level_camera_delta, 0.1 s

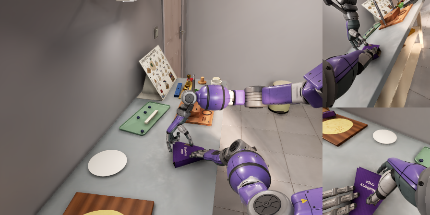R 65 657 841, 30 87 -39, -95 31 -3, 57, tips 15 -2 124, 15 96 125, 6 43 74, -10 41 66. L 189 698 725, -7 99 8, 61 11 -78, 30, tips 56 -104 75, 27 -144 96, 4 -153 102, -17 -145 97. Base. Camera 703, -2 48 88, 100 3 0

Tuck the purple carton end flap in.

R508501500500500500499t501500500m500500501r500500500 L501506497497500497485t501500500i500500500m500516514r500500501 B500500500
